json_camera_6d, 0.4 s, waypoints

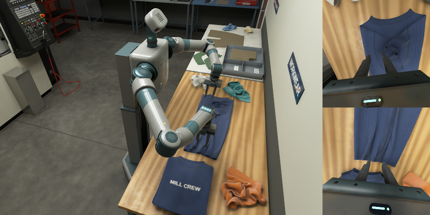R 256 226 1342, 2 77 64, 94 20 -26, 44. L 386 -90 1729, -8 75 66, 94 27 -20, 44. Base. Camera 1941, -2 -77 -63
{"right": {"position": [0.256, 0.226, 1.342], "rotation": [0.329, -0.606, 0.725, 0.944, 0.196, -0.265], "gripper": 0.044}, "left": {"position": [0.386, -0.090, 1.729], "rotation": [0.323, -0.605, 0.728, 0.943, 0.267, -0.197], "gripper": 0.044}, "base": [0.000, 0.000, 0.000]}

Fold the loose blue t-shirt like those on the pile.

{"right": {"position": [0.247, 0.224, 1.345], "rotation": [0.174, -0.629, 0.758, 0.984, 0.093, -0.149], "gripper": 0.044}, "left": {"position": [0.401, -0.086, 1.723], "rotation": [0.165, -0.636, 0.754, 0.983, 0.167, -0.075], "gripper": 0.041}, "base": [0.000, 0.000, 0.000]}
